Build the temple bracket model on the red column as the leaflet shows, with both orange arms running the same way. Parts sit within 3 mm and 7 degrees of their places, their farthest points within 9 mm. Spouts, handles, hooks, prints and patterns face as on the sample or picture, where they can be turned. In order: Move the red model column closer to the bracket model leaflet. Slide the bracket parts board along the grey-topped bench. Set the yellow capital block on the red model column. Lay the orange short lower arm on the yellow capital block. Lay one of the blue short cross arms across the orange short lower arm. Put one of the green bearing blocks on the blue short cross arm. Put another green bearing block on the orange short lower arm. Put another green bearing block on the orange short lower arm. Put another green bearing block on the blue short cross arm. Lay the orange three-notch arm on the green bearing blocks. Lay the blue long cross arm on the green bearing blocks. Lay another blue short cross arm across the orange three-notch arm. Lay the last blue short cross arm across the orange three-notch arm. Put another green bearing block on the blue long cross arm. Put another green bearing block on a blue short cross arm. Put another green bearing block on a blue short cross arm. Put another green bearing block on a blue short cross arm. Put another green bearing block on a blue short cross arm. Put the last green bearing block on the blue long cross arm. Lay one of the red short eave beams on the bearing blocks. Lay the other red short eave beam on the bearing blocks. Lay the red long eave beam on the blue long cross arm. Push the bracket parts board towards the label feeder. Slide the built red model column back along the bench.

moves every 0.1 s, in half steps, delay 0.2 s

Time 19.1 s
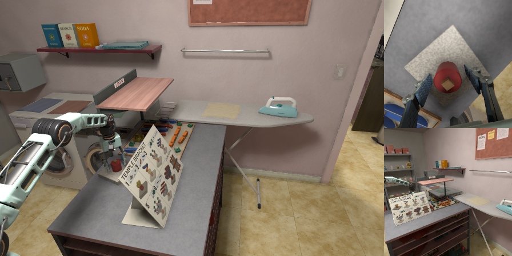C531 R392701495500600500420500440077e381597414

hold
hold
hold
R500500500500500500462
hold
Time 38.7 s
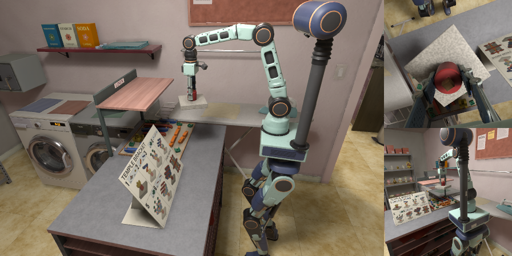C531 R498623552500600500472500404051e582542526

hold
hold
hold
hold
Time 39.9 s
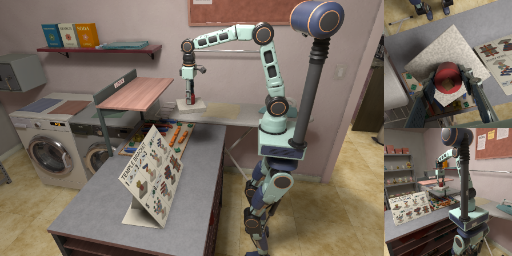C531 R497627543500600500474500403051e582541526

R522540398498510500500
R522542400498512498500
R520544402498512498500
R518546404498512500500
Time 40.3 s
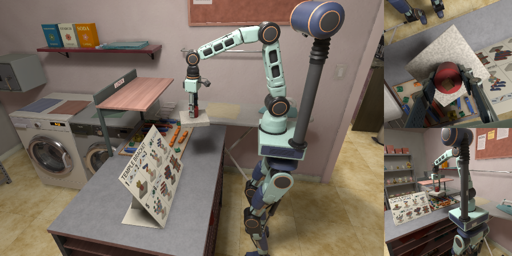C531 R501637522499600500467500406051e586540522

R516550404498512500500
R516552406500510498500
R512556410500510500500
R510560412498512500500
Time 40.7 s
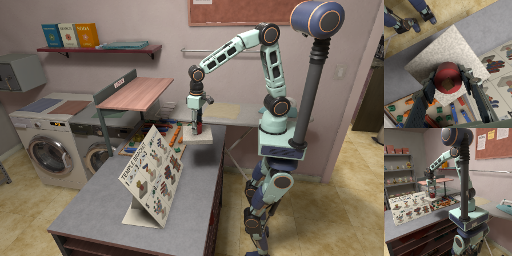C531 R504650501500600500458500409051e583541518

R506564416498512500500
R500568420498512500500
R496574428498512500500
R494576436498512500500
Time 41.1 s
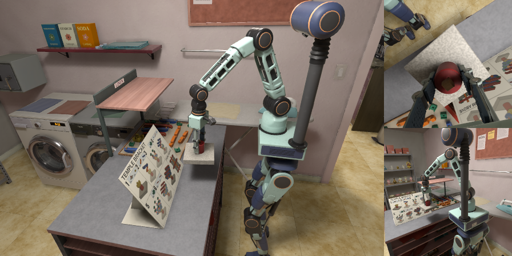C531 R505667482499600500450500413051e574545511

R490572450500510500500
R486562464500508500500
R488542480498506500500
R492520492498504500500
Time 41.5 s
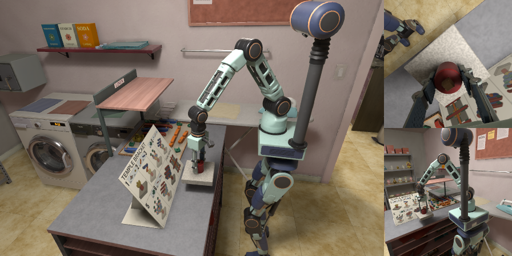C531 R503686469500600501443500418051e561553502

R496500500
hold
hold
hold
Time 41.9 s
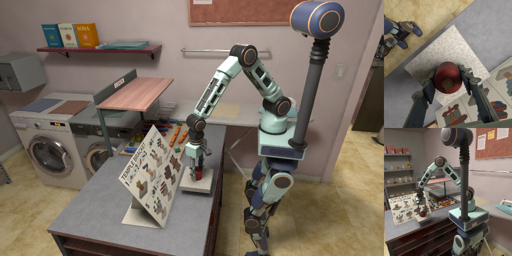C531 R501692467500600500441500419051e555559498

hold
hold
R500486502
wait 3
R502496500
R502504500
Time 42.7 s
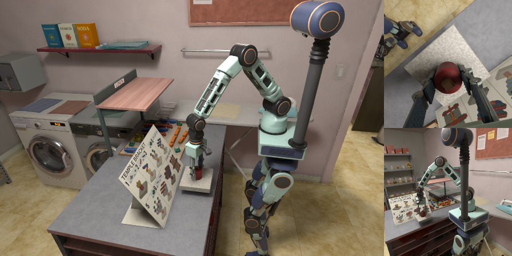C531 R501692467500600500441500419051e555558498

R502514500
R502518500
R502514502
R502508502
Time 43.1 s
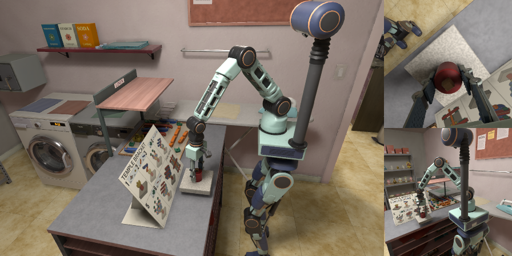C531 R501696467500600500441500419051e554560497

R502502502
R502498500
R500496500
R500496500
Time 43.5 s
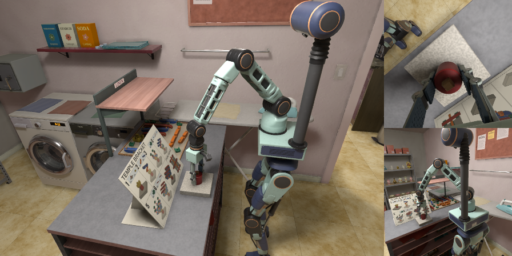C531 R502700467500600500441500419051e551562496

hold
hold
R502502500500500500540
R502498500500500500540
R502496500500500500540
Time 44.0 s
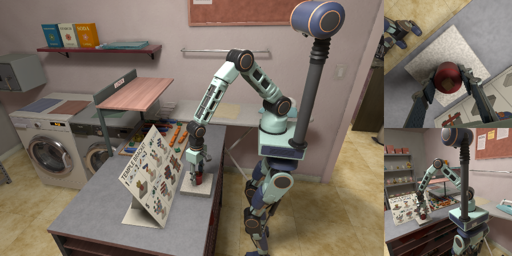C531 R502700467500600500441500419051e551563496

R502496502500500500540
R502488502500500500540
R502474502500500500540
R502454500500500500537
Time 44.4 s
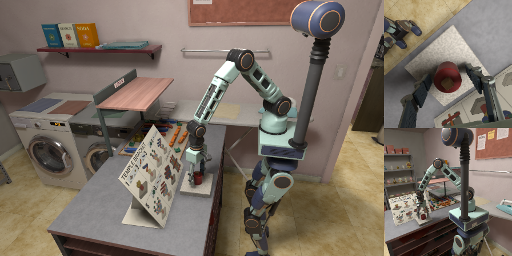C531 R501699467500600500441500419088e551562496

R502442502
R500446514
R496458530
R490474562500496498500
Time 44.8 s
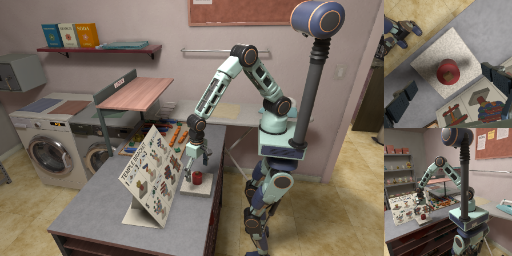C531 R502692467499600500441500420136e556558498

R486486590500494498500
R483496614500492500500
R483502624500488500500
R483508630500486500500
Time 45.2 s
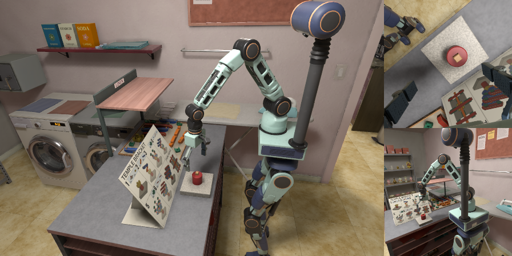C531 R500684480500600500443500418138e559554506

R481510632502486500500
R481514632502486500500
R481514630502486500500
R483516628500486500500
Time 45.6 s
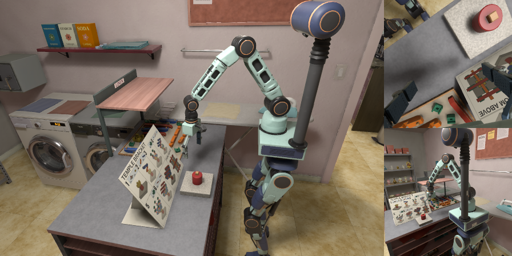C531 R497685504500600499450499414138e558553518

R483516628500486502500
R481516632502486502500
R481514628502486500500
R483516628502486500500
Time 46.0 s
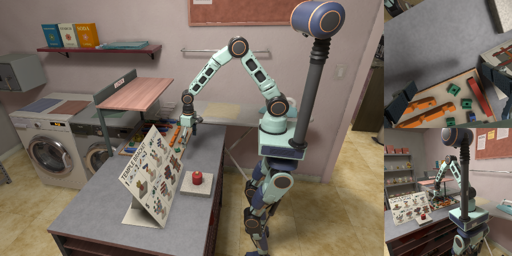C531 R493689536500600499461499408138e555556532

R483518626502486502500
R485516610502488502500
R486512588502492500500
R492508558502494500500
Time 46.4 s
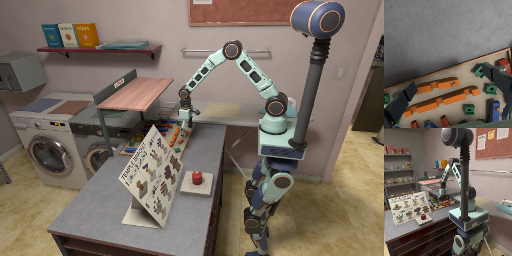C531 R489693564500600499471499404138e551563546

R496506534
R498502514
hold
hold
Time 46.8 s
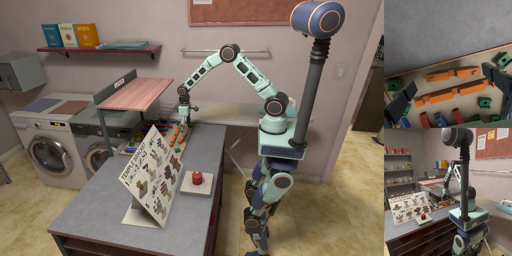C531 R487695578500600500476500403138e550568554

R500500500
hold
hold
hold
R498502498
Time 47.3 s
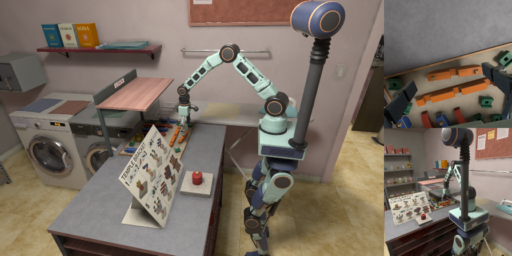C531 R487695578500600500476500403138e550568554

hold
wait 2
R500512496500498500500
R500528492
R502542490
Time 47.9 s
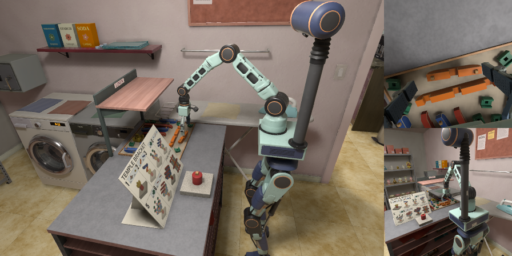C531 R487695578500600500476500403138e549568554

R504550492
R500550496
R498544498
R496532500
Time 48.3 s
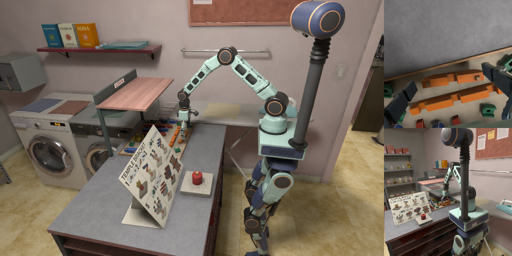C531 R487703576500600500477500403138e546572555

R496524502
R498518502
R500514500
R500508500
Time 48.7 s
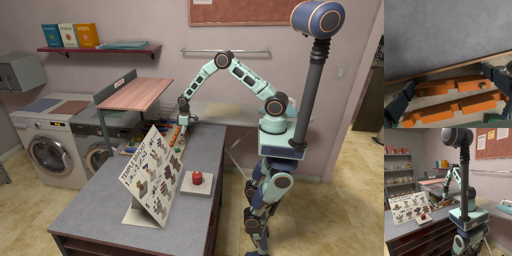C531 R487710576500600500477500403138e543576556

hold
hold
hold
R512500496
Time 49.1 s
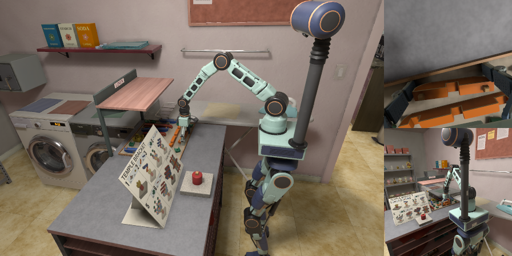C531 R486713576500600500477500403138e542578556

R528500492
R548500488
R566500484
R574500484
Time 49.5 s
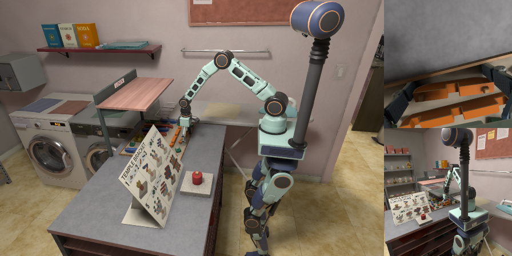C531 R488713576499600501476500403138e543576556

R574500484
R574500482
R574502482
R576502482
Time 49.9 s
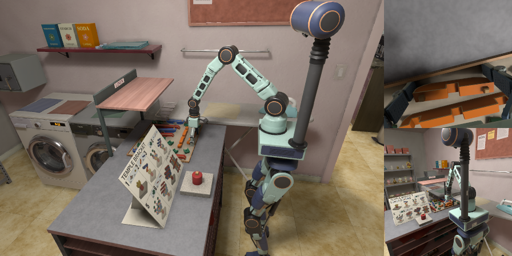C531 R501713573499600501476500403138e548570555

R576502482
R578502482
R576502482
R576502482
